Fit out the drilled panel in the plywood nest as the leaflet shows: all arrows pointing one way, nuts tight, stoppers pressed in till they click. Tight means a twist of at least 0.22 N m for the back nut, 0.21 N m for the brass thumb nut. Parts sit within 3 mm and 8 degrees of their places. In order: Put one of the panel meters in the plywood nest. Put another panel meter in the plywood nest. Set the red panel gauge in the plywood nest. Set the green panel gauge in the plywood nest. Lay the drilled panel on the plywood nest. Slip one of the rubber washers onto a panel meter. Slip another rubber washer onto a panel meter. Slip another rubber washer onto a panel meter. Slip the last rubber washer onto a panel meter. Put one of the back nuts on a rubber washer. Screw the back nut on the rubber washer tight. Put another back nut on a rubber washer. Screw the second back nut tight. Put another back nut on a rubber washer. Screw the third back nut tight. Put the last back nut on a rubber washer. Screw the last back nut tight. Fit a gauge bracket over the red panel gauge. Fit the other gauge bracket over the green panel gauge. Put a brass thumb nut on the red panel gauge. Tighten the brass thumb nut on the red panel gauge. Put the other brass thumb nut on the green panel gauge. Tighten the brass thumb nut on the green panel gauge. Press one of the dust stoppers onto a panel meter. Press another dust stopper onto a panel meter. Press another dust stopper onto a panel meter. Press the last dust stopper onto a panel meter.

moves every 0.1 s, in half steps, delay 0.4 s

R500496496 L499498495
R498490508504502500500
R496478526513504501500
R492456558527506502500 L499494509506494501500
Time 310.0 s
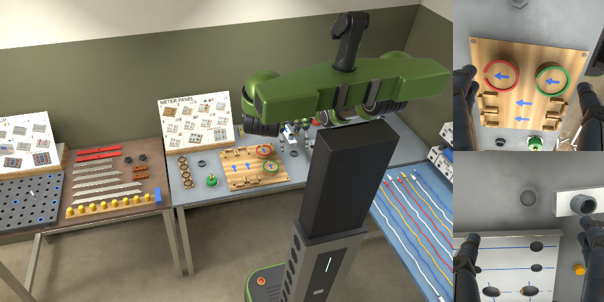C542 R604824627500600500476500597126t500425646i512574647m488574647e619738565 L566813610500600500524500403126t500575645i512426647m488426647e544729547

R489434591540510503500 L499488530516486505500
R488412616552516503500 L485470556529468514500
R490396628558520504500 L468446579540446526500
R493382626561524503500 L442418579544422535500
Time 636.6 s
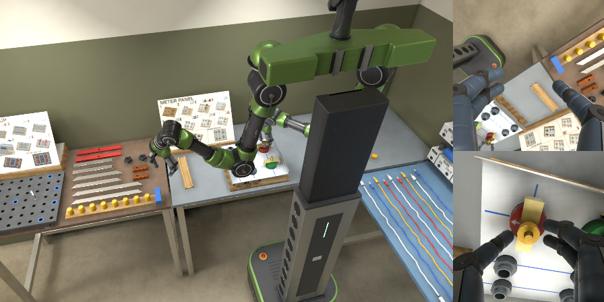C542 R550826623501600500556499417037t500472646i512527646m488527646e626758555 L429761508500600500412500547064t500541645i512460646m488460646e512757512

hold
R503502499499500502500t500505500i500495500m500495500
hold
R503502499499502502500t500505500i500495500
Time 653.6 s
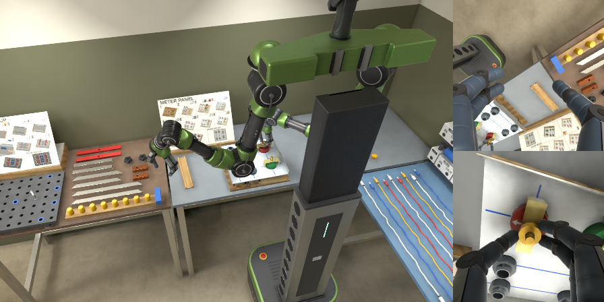C542 R550827623500600499549499413024t500479646i512520646m488520647e625758555 L429761508500600500412500547064t500541645i512460646m488460646e512757512

R504496498503596499500t500517493i500489496m500488496
R504496498501570498500t500516494
R504496498501556498500t500511496i500494498m500492497
R504496498501550498500
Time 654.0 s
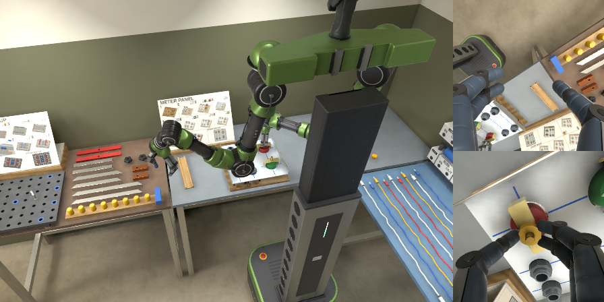C542 R550827624499600498479498402020t500481645i512519646m488518646e617755559 L429761508500600500412500547064t500541645i512460646m488460646e512757512

R503496499500548500500t500510497
R502496497498568499500i500493498
R502498497498596499500
R502498497498624499500
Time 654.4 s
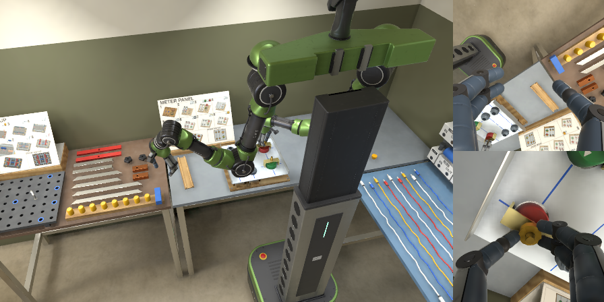C542 R550827624499600500436500423020t500481645i512519646m488518646e610752563 L429761508500600500412500547064t500541645i512460646m488460646e512757512

R502498497500636500500t500513495i500492497m500491497
R502496497500642500500t500515494i500491497m500490497
R502496497498642499500t500516494i500490497m500489497
R502496497498612499500t500516493m500489496
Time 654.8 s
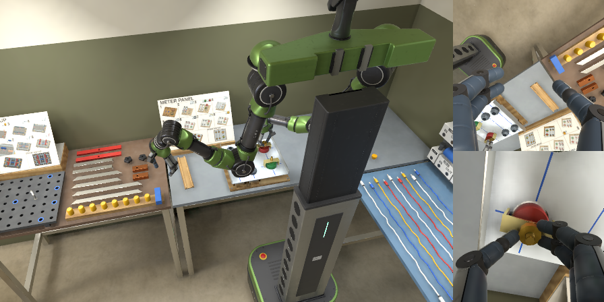C542 R550827623499600500413499450021t500480645i512519646m488518646e605749568 L429761508500600500412500547064t500541645i512460646m488460646e512757512

R502496497497570498500
R501496498498532499500t500515494m500489496
R501496498
hold
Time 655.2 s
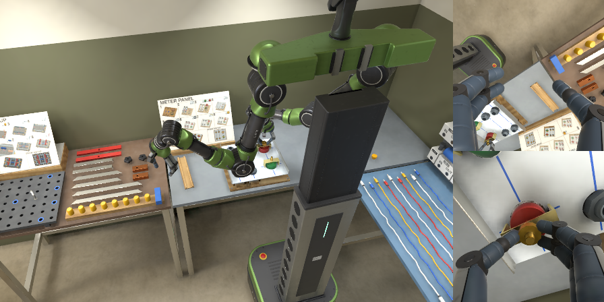C542 R550827623499600501403499523020t500481645i512519645m488518646e598743576 L429761508500600500412500547064t500541645i512460646m488460646e512757512

hold
R501496498500498500500t500510497i500493498m500493498
R501496498500496500500t500502499i500498499m500498499
Rt500499500i500501500m500501500
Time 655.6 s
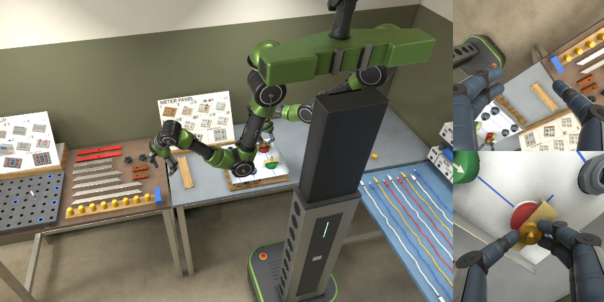C542 R550827623500600500414500551020t500481644i512519646m488518646e597740580 L429761508500600500412500547064t500541645i512460646m488460646e512757512

R501494498500490500500t500498500i500503500m500503500
R503494499499456502500t500497500i500504500m500504500
R503494499499414502500t500496500i500505500m500506500
R504496500500380500500t500495500m500506500
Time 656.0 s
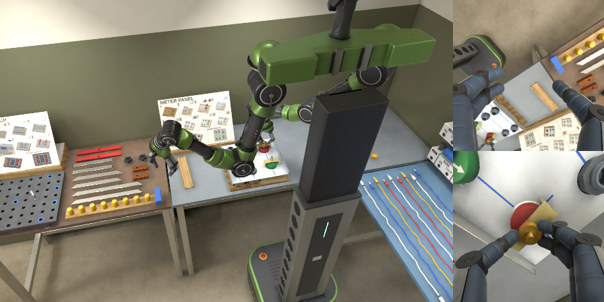C542 R550827623500600500414500550022t500480645i512519646m488518646e597740580 L429761508500600500412500547064t500541645i512460646m488460646e512757512

R504498500502364501500i500503500
R505498499503358499500
R505498499503356499500
R504498500503354499500i500501501
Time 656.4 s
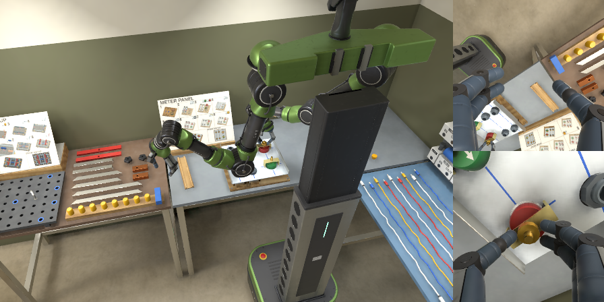C542 R550827623499600499403499526031t500476645i512524646m488523646e597741578 L429761508500600500412500547064t500541645i512460646m488460646e512757512

R503498499503354499500
R503498499503354499500
R503498499503356499500
R503498499502356501500m500501501
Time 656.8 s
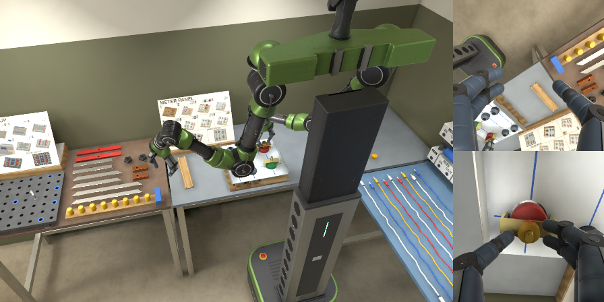C542 R550827624499600499413498451036t500472645i512526646m488526646e603748569 L429761508500600500412500547064t500541645i512460646m488460646e512757512

R501498498503356502500
R500500500502362504500
R500502500502368504500
R501500503502400504500
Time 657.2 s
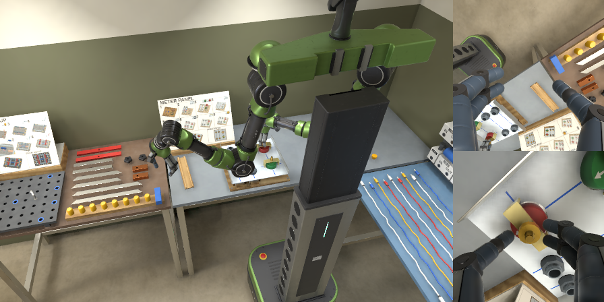C542 R550826623501600498475498403037t500472645i512527647m488526646e615754561 L429761508500600500412500547064t500541645i512460646m488460646e512757512

R501498503504440505500
hold
hold
R501500498499498502500
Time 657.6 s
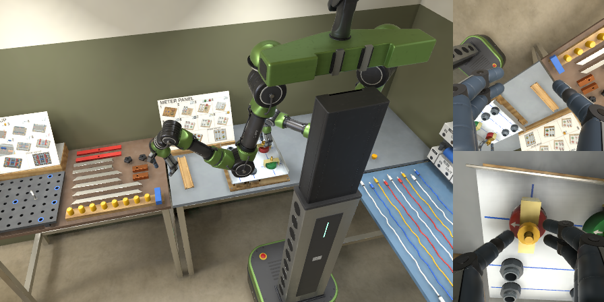C542 R550827623501600499548498412037t500472645i512527647m488527647e624757556 L429761508500600500412500547064t500541645i512460646m488460646e512757512

hold
hold
hold
R504500498500498500500t500504501i500495500m500494500
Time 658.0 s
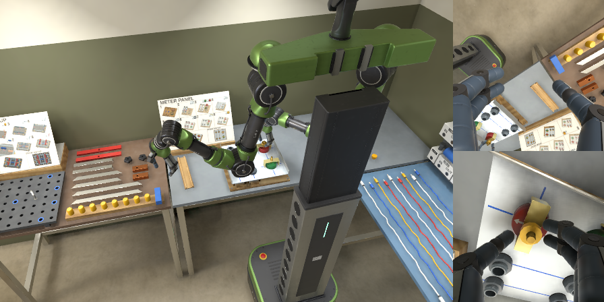C542 R550827624500600501563501422037t500472645i512527647m488527647e627758555 L429761508500600500412500547064t500541645i512460646m488460646e512757512

hold
R502502497500500500500t500505500i500494500m500494500
R502500497500510500500t500506500i500495500m500495500
R502500497498542499500t500509497i500493498m500493498
R503500499498578499500t500517493i500487495m500486495
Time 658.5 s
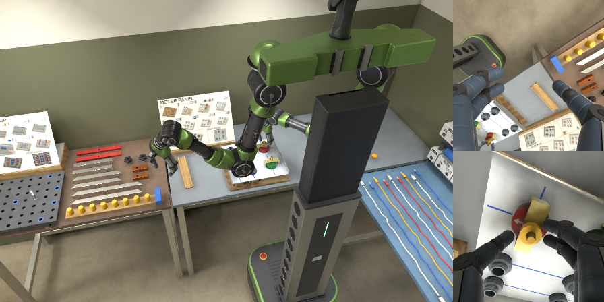C542 R550827624500600500563500422036t500473645i512526647m488526647e626758555 L429761508500600500412500547064t500541645i512460646m488460646e512757512

R504500500500610500500i500489496
R504498500503628499500t500509497i500495498m500495498
R504496500503640499500t500511496i500493498m500493498
R505496499503644499500t500513495i500491497m500491497
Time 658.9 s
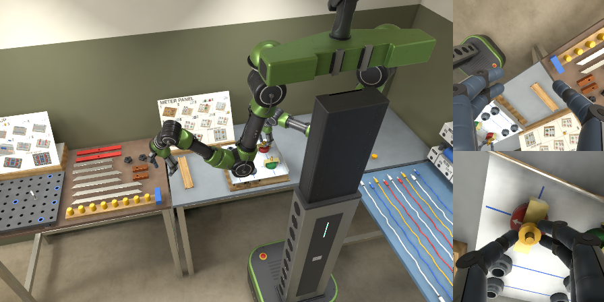C542 R550827623500600499558500419022t500480646i512519647m488520647e626758555 L429761508500600500412500547064t500541645i512460646m488460646e512757512

R505496499503646499500
R504496498502646497500t500514495i500490497m500490497
R504496498500646496500
R504496498499644497500
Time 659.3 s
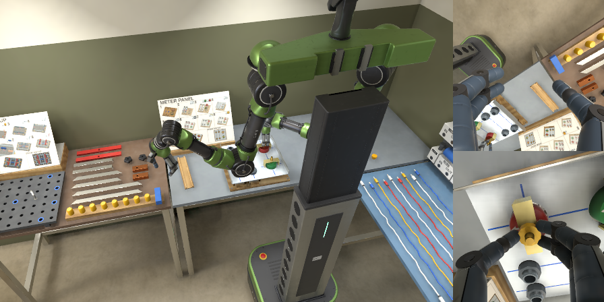C542 R550827623500600498499498400019t500481644i512518646m488518646e620756558 L429761508500600500412500547064t500541645i512460646m488460646e512757512

R504496498499644497500
R504496498499644497500
R502496497499646497500t500512496i500491497m500491497
R502496497498644499500
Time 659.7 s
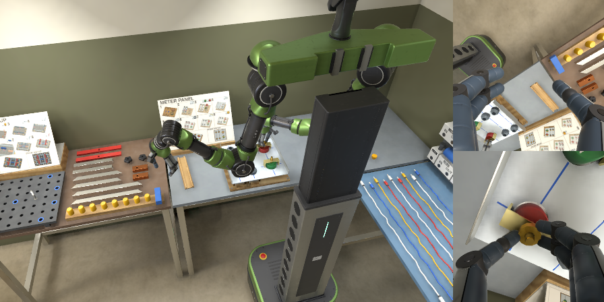C542 R550828623499600499428499431019t500481644i512517646m488517646e608751565 L429761508500600500412500547064t500541645i512460646m488460646e512757512

R504496498498614499500
R504496498497570498500m500492498
Rt500512496i500492498
Rt500511496
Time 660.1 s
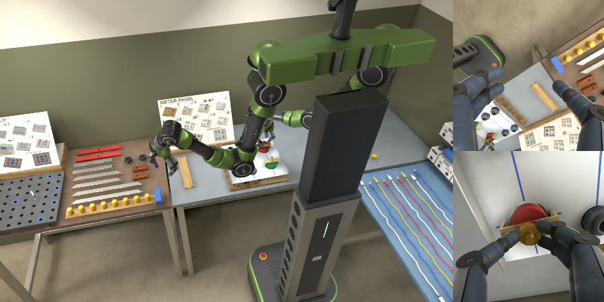C542 R550828623499600500400499503019t500481644i512518646m488517646e599744574 L429761508500600500412500547064t500541645i512460646m488460646e512757512

R503496499499504502500
Rt500509496i500492497m500492497
Rt500509497m500493497
Ri500493497
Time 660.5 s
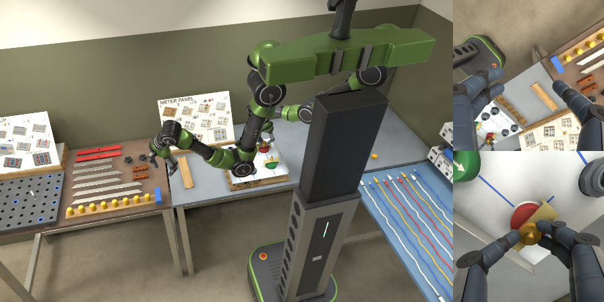C542 R550827623501600500413501550019t500482644i512518646m488518646e597740580 L429761508500600500412500547064t500541645i512460646m488460646e512757512

Rt500506499i500495499m500496499
R504496498500496500500t500501500i500499500m500499500
Rt500499499i500501500m500501500
R504496498500496500500t500498499i500502500m500502500
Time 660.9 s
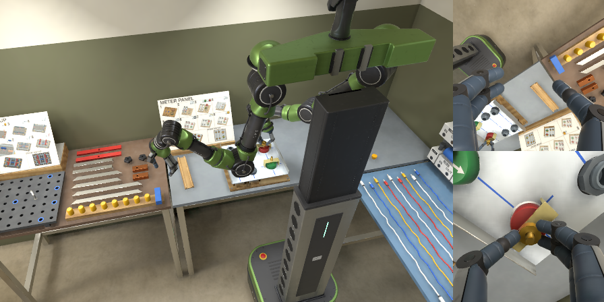C542 R550827623500600500414500551020t500481645i512518646m488518646e597740580 L429761508500600500412500547064t500541645i512460646m488460646e512757512

R503496499500484500500t500497500i500503500m500503500
R503494499500446500500t500495500i500505500m500506500
R503496499500406500500t500494501i500507500m500506500
R503496499500376500500i500505500
R503498499502362501500
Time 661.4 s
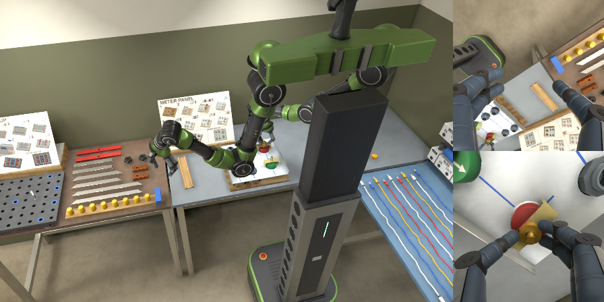C542 R551827623500600499413500549024t500479644i512521647m488520647e597741580 L429761508500600500412500547064t500541645i512460646m488460646e512757512

R503498499502358501500t500498500
R503498499503356499500t500499500
R504498500503356499500
R503498499503354499500
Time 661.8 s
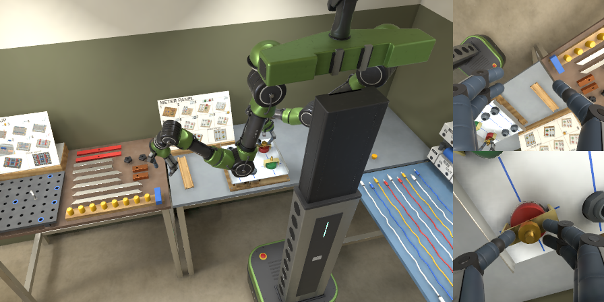C542 R550827623499600499400499503036t500473645i512527647m488526647e598743576 L429761508500600500412500547064t500541645i512460646m488460646e512757512

R503498499503356499500
R502498501502356501500
R501498498502356501500
R501498498501358503500
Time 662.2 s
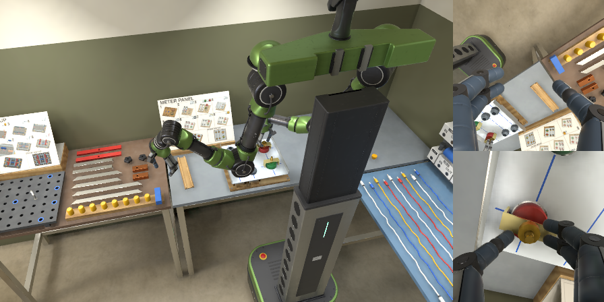C542 R550827623500600499428499431037t500472645i512527647m488527647e606750566 L429761508500600500412500547064t500541645i512460646m488460646e512757512

R500498500502362504500
R500500500502372504500
R501500503504408505500
R501500503502446504500
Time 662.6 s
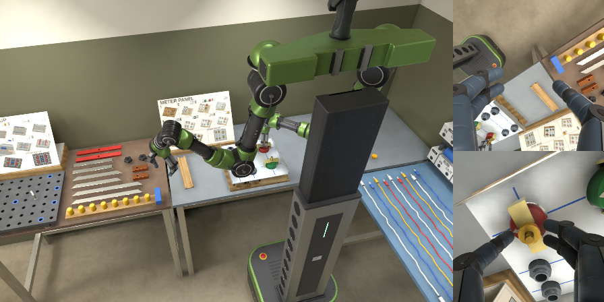C542 R550827623501600498498498400037t500472645i512527647m488527647e618756559 L429761508500600500412500547064t500541645i512460646m488460646e512757512

hold
hold
R501498498
hold
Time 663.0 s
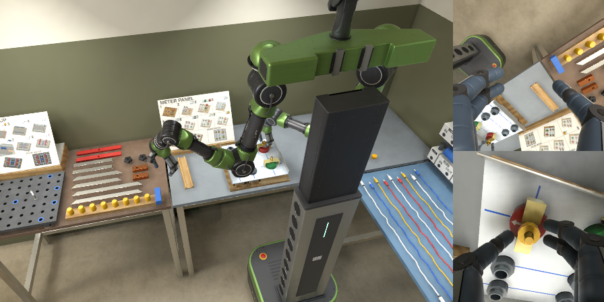C542 R550827623501600500559499419037t500472645i512527647m488527647e626758555 L429761508500600500412500547064t500541645i512460646m488460646e512757512

Rt500505500i500495500m500495500
R502500497501502503500
Ri500495500m500495500
Rt500504500i500495500m500495500
R503500499500518500500t500504500i500495500m500495500
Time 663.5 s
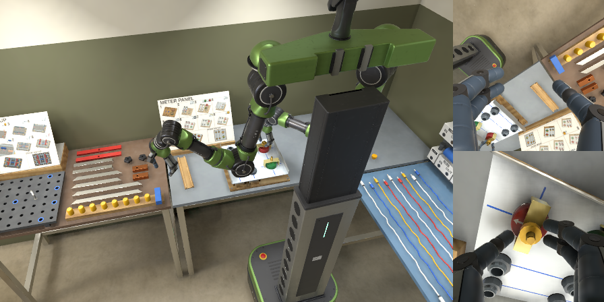C542 R550827624500600500564500423037t500472645i512527647m488527647e626758555 L429761508500600500412500547064t500541645i512460646m488460646e512757512

R503500499498552499500t500502499i500498499m500498499
R503500499498588499500t500511496i500491497m500492497
R503498499500616500500t500520491i500485494m500485494
R504498500502634501500t500526488i500482493m500480492
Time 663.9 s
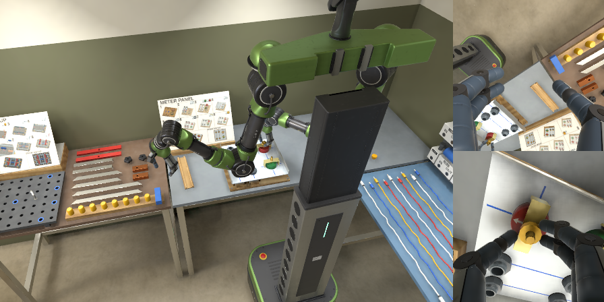C542 R550827624499600500563500422026t500478645i512522647m488521647e627758555 L429761508500600500412500547064t500541645i512460646m488460646e512757512

R504496500502644501500t500525488
R503496499503648499500m500480492
R504496498501648498500
R504496498499648497500
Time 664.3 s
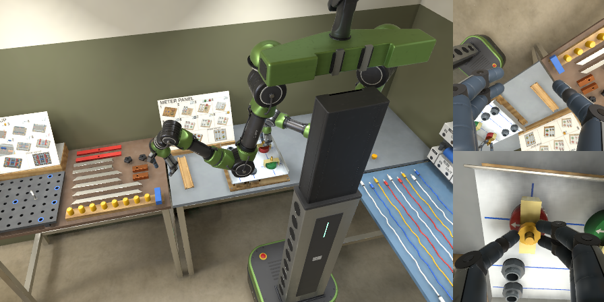C542 R550827623500600498530498405020t500480644i512517645m488518646e623757556 L429761508500600500412500547064t500541645i512460646m488460646e512757512

R504496498499648497500
R504494498499644497500
R504494498499620497500
R504494498499592497500
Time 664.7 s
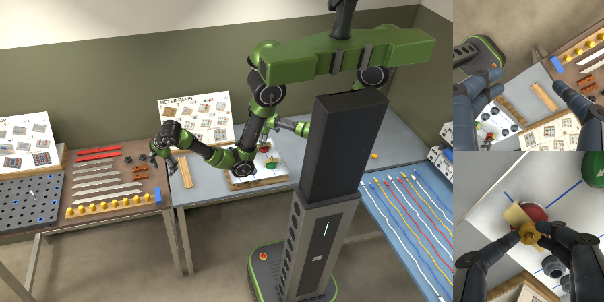C542 R550828623498600499454498411018t500481644i512517645m488518646e614754561 L429761508500600500412500547064t500541645i512460646m488460646e512757512

R502494497498572499500
R502494497498562499500
R502494497498558499500
R502494497498556499500
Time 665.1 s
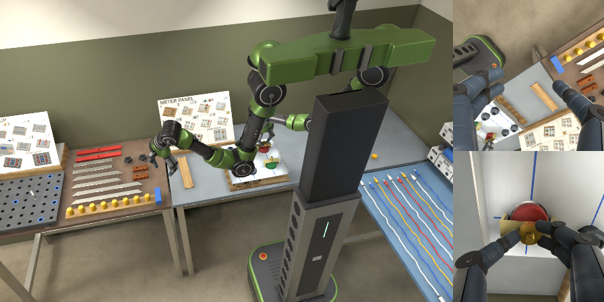C542 R550828623498600500408498461018t500482644i512517645m488518646e603747570 L429761508500600500412500547064t500541645i512460646m488460646e512757512

R501494498498556499500
R502496497497556501500
R502494497497556501500
R502494497500552500500
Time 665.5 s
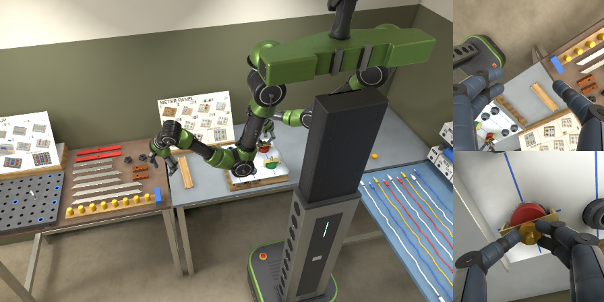C542 R550827623499600500400499506018t500482644i512517645m488518646e599744574 L429761508500600500412500547064t500541645i512460646m488460646e512757512

R501494498500538500500
R501494498500522500500
hold
hold
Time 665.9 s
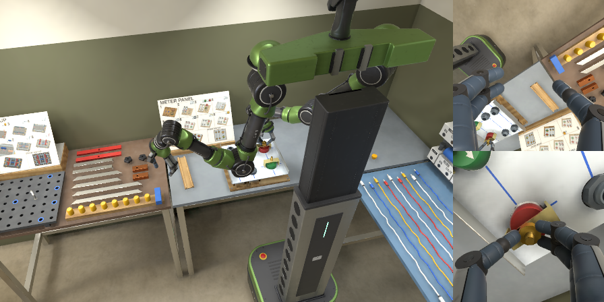C542 R550828623499600500407499536018t500482644i512517645m488518646e598742578 L429761508500600500412500547064t500541645i512460646m488460646e512757512

hold
hold
R503494499500498500500t500512495i500491497m500490496
R503494499500496500500t500501500i500499500m500499500
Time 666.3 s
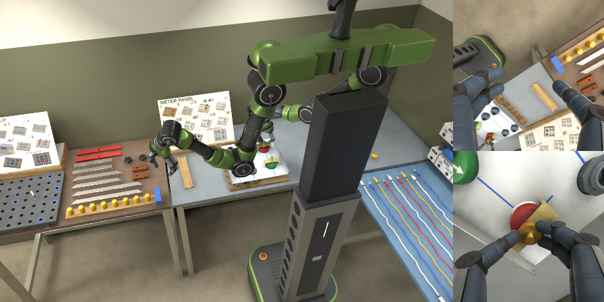C542 R550827623499600500414499551018t500482644i512517645m488518646e598741580 L429761508500600500412500547064t500541645i512460646m488460646e512757512

Rt500499500i500501500m500501500
R504494498500492500500t500498500i500503500m500502500
R504494498500458500500t500497500i500504500m500503500
R504496498500420500500t500495500i500506500m500506500
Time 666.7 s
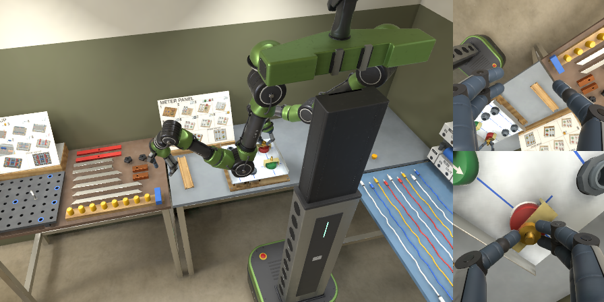C542 R550827623499600500414499551020t500481644i512517646m488518646e597741580 L429761508500600500412500547064t500541645i512460646m488460646e512757512

R503496499500388500500t500494500i500506500m500506500
R504498500501374498500t500496500
R503498499503368499500t500498501
R505498499503366499500i500502501
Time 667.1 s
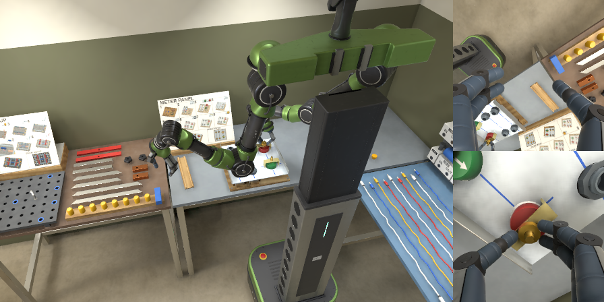C542 R550827623499600500409499541027t500477644i512521646m488521646e598741579 L429761508500600500412500547064t500541645i512460646m488460646e512757512

R504498498503364499500
R504498500503366499500
R503500499503366499500
R502500501503372499500
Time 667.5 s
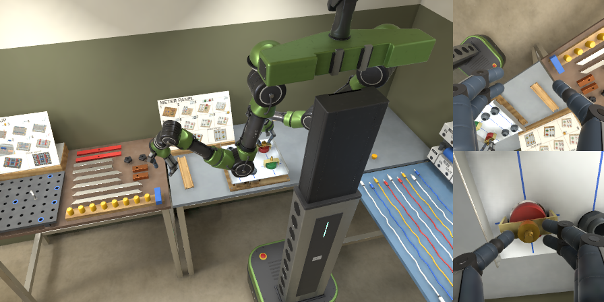C542 R550827623499600499403499474037t500472645i512526646m488526646e601746572 L429761508500600500412500547064t500541645i512460646m488460646e512757512

R503500499504406500500
R503500499503446502500
hold
hold
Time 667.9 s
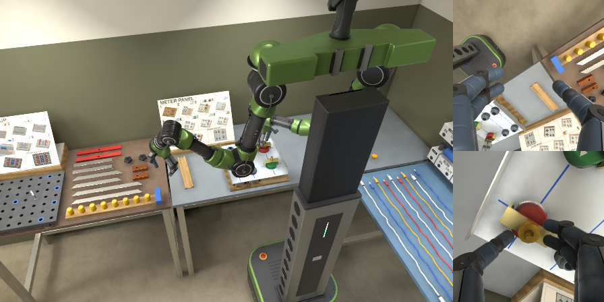C542 R550827623500600499446499416037t500472645i512527647m488527646e610752563 L429761508500600500412500547064t500541645i512460646m488460646e512757512

hold
R503498499500500500500
hold
hold
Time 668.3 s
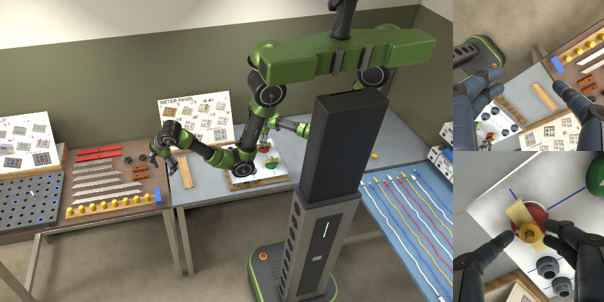C542 R550827624499600500475500403037t500472645i512527647m488527646e616755559 L429761508500600500412500547064t500541645i512460646m488460646e512757512

R503500499t500505500i500494500m500493501
Rm500491501
Rt500505500i500494500m500496500
R503500499500504500500t500505500i500494500m500495500
R503500499500522500500t500502500i500498500m500499500
R503498499500540500500t500506498i500494498m500493498
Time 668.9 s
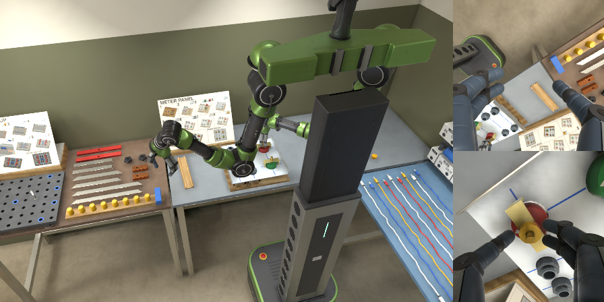C542 R550827624499600500475500403032t500474645i512525647m488524647e617755559 L429761508500600500412500547064t500541645i512460646m488460646e512757512

R504498498500556500500t500514494i500488495m500487495
R503498499500564500500t500519492i500485494m500483493
R503498499500568500500
R503496499500566500500t500519492i500486495m500482493
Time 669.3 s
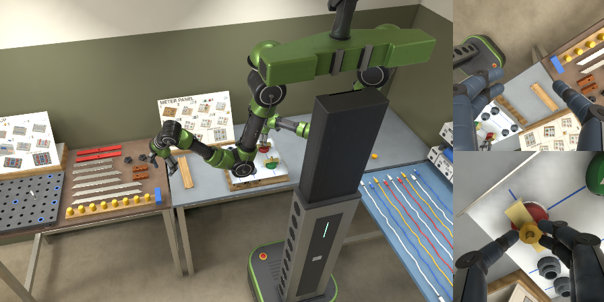C542 R550827624499600500470500405024t500479645i512520647m488520647e616755560 L429761508500600500412500547064t500541645i512460646m488460646e512757512

R503496499501554498500t500519491i500485494m500481493
R503496499499540497500
R503496499498530499500
R503496499500524500500t500520491i500485494m500480492
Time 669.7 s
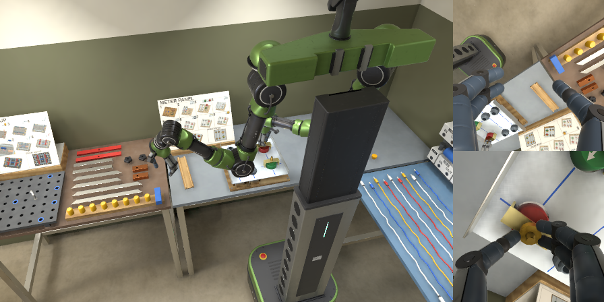C542 R550827624499600500440499420020t500481644i512518646m488519646e611753562 L429761508500600500412500547064t500541645i512460646m488460646e512757512

R503496499500524500500
R503496499500524500500
R502496501500524500500
R502496501500522500500
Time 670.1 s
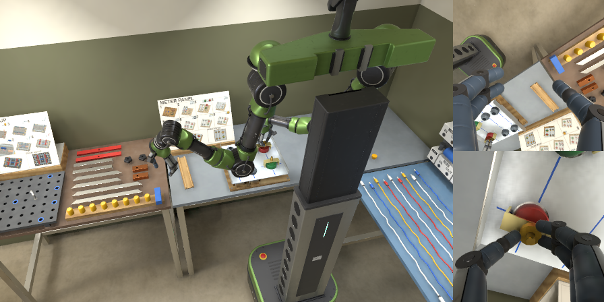C542 R550827623500600500423500436019t500482644i512518646m488519646e607751565 L429761508500600500412500547064t500541645i512460646m488460646e512757512

R503496499500522500500
R503496499500522500500
R503496499500522500500
R503496499500526500500
